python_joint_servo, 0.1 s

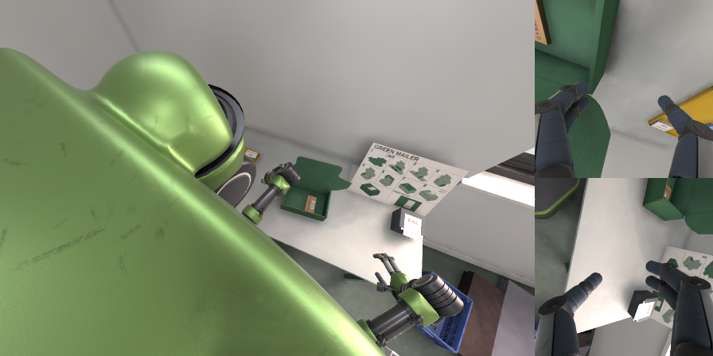R joints 7 -10 118 -4 -110 -64, 427 -199 187, 33 48 -82, 47 67 58, 60, tips 0 -39 145, 12 38 147, -12 38 146. L joints 10 -17 113 -37 -103 -51, 361 353 128, 29 16 -94, -74 66 -11, 96, tips 0 58 146, 12 -56 147, -12 -56 147. Torso joints 778. Base. Head 52 62. Camera 71 51 964, 29 37 -88, 79 -61 0
right.servo_j([0.124, -0.177, 2.052, -0.073, -1.916, -1.112])
right.gripper.move(0.060)
right.move_thumb(0.000, -0.039, 0.145)
right.move_index(0.012, 0.038, 0.147)
right.move_middle(-0.012, 0.038, 0.146)
left.servo_j([0.181, -0.293, 1.965, -0.647, -1.805, -0.884])
left.gripper.move(0.096)
left.move_thumb(0.000, 0.058, 0.146)
left.move_index(0.012, -0.056, 0.147)
left.move_middle(-0.012, -0.056, 0.147)
torso.move(0.778)
base.move(0.000, 0.000, 0.000)
head.move(0.911, 1.083)

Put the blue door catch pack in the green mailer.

right.move_thumb(0.000, -0.040, 0.145)
left.servo_j([0.435, -0.324, 1.984, -0.654, -1.706, -0.889])
left.gripper.move(0.101)
left.move_thumb(0.000, 0.060, 0.146)
left.move_index(0.012, -0.058, 0.147)
left.move_middle(-0.012, -0.059, 0.147)
